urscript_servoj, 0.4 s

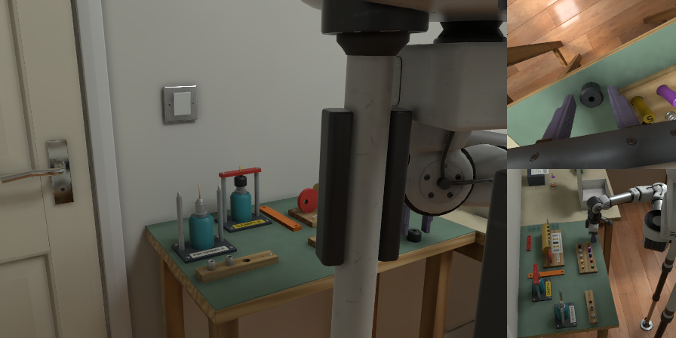R joints 97 86 -88 133 -92 93 -148, 543 -176 30, 1 1 -100, -7 100 1, 46. Torso joints 613. Base. Camera -325 350 420, 95 -17 -25, -18 -98 -1
servoj([1.6944, 1.5044, -1.5427, 2.3253, -1.5976, 1.6277, -2.5866])
rq_move(149)
set_torso([0.613])
set_base([0.000, 0.000, 0.0000])

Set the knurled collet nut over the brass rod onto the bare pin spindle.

servoj([1.6972, 1.4939, -1.5691, 2.3251, -1.6241, 1.6155, -2.5890])
set_base([0.000, 0.000, 0.0001])
